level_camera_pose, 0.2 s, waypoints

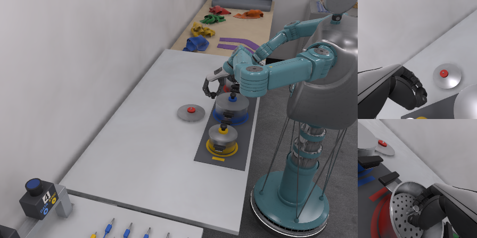R 342 893 1550, -4 100 -1, -96 -3 28, 23, tips 15 27 124, 21 66 125, 4 64 124. L 158 759 1214, 0 100 0, 100 0 -2, 21, tips 15 -28 124, 22 -64 125, 4 -64 126. Base. Camera 1796, 0 60 80, 100 0 0
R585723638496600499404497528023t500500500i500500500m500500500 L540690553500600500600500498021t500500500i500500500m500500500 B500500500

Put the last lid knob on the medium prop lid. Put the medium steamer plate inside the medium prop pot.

R585723638496600499404497528025t500500501i500501500m500503501 L539690554500600500600500497007t501481494i499511497m501509497
